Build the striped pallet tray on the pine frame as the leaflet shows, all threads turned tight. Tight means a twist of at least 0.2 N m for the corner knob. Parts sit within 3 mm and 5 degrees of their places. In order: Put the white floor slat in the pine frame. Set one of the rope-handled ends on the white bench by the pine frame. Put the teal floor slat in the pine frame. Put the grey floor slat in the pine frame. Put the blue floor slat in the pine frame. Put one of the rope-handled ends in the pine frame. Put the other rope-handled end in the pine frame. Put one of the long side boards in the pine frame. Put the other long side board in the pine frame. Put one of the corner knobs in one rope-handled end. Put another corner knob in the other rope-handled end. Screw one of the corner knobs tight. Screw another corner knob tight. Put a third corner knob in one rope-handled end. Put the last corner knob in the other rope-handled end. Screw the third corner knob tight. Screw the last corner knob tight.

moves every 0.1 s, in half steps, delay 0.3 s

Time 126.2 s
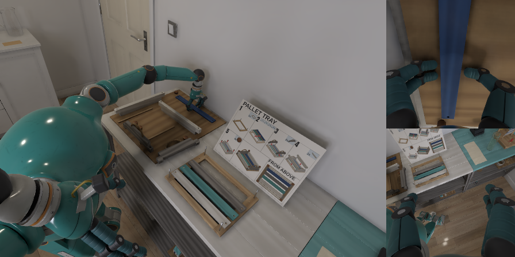C540 R478605306561573531539506408126t500425646i512574647m488574647e404612249 L525712544501600501428502431045t500532629i512470630m488470630e458642510

hold
Lt500493500i500505500m500505500
hold
Li500505500m500505500
Lt500497500i500505500m500505500
Li500505500m500505500
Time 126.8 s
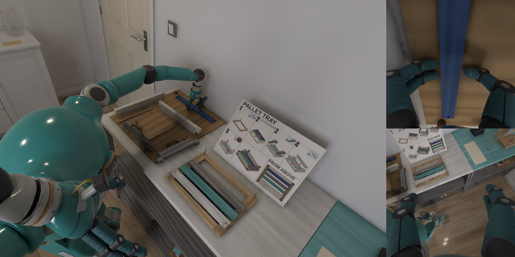C540 R478605306561573530539506408126t500425646i512574647m488574647e404612249 L525712544501600501428501431043t500531629i512470631m488470631e458642510

Lt500502500i500501500m500501500
Lt500498498i500502498m500502498
Lt500494496i500505497m500505497
L500498500t500491496i500506497m500506497
L500490500
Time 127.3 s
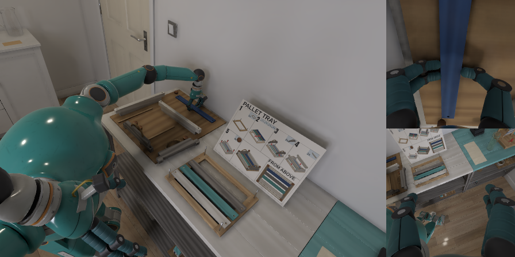C540 R478605306561573530539506408126t500425646i512574647m488574647e404612249 L525712544501600501428501431033t500526630i512476631m488476631e458642510

L500480500t500491497i500507498m500507498
L500472500m500508498
L500468500i500508498
L500470500
